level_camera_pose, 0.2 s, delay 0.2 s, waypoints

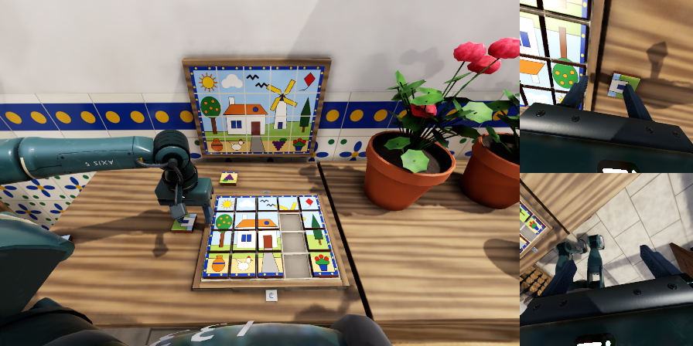R 367 215 64, 0 100 0, 93 0 -37, 110. L -163 449 341, 0 100 2, -100 0 4, 61. Base. Head 22 41. Camera 1296, 0 66 75, 100 0 0
R592554266500600500593500463110 L459612335500600502400500504061 B500500500 E500500

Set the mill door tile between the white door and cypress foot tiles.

L450614339500600501400500504061
